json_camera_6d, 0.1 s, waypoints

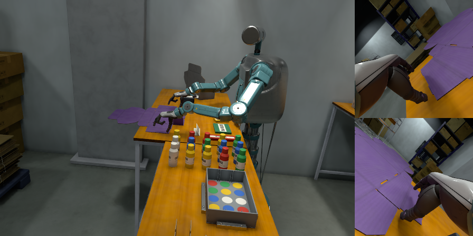R -24 -101 2093, -39 86 32, -92 -38 -12, 51, tips 15 2 125, 15 92 126, 6 44 74. L -99 56 1620, -39 84 37, 91 42 0, 50, tips 15 -2 125, 15 -91 125, 6 -43 74. Base. Camera 658, 6 -94 -34
{"right": {"position": [-0.024, -0.101, 2.093], "rotation": [-0.020, 0.337, -0.941, -0.919, -0.378, -0.116], "gripper": 0.051, "thumb": [0.015, 0.002, 0.125], "index": [0.015, 0.092, 0.126], "middle": [0.006, 0.044, 0.074]}, "left": {"position": [-0.099, 0.056, 1.620], "rotation": [0.158, -0.332, 0.930, 0.906, 0.422, -0.003], "gripper": 0.050, "thumb": [0.015, -0.002, 0.125], "index": [0.015, -0.091, 0.125], "middle": [0.006, -0.043, 0.074]}, "base": [0.000, 0.000, 0.000]}

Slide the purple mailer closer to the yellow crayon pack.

{"right": {"position": [-0.024, -0.092, 2.095], "rotation": [-0.012, 0.337, -0.941, -0.919, -0.376, -0.123], "gripper": 0.051, "thumb": [0.015, 0.002, 0.125], "index": [0.015, 0.091, 0.126], "middle": [0.006, 0.044, 0.074]}, "left": {"position": [-0.099, 0.075, 1.628], "rotation": [0.158, -0.330, 0.931, 0.906, 0.423, -0.003], "gripper": 0.049, "thumb": [0.015, -0.002, 0.125], "index": [0.015, -0.091, 0.125], "middle": [0.007, -0.044, 0.074]}, "base": [0.001, 0.000, 0.000]}
